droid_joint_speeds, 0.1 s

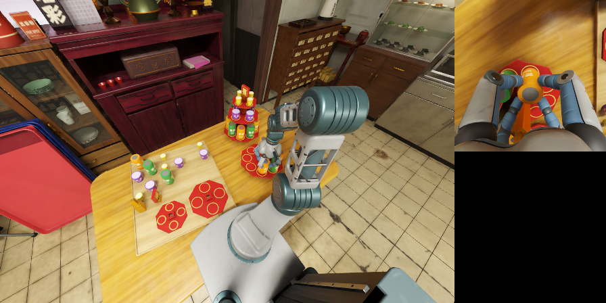R joints 83 -55 4 139 0 37 -49, 306 -286 882, 0 0 -100, 94 35 0, 46, tips 0 -32 157, 32 0 157, 0 33 157, -33 0 157. Torso joints 579. Base. Camera 6 124 1545, 54 -32 -78, -51 -86 0

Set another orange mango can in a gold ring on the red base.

[0.00, 0.01, 0.05, 0.01, 0.00, -0.06, -0.01, 0.80, 0.000, 0.000, 0.000, 0.000, 0.000, 0.000, 0.000, 0.000, 0.000, 0.000, 0.000, 0.000, 0.000, 0.000, 0.000, 0.00]
